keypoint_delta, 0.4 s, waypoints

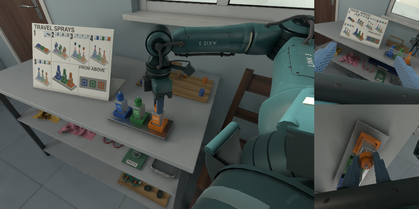R 4 327 376, 0 100 0, 25 0 -97, 24. L -441 148 -56, 6 7 100, 100 -3 -6, 110. Base. Head -41 40. Camera 431, 0 64 77, 100 0 0

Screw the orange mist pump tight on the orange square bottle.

R500500500498501511503501490 L500500500 B500500500
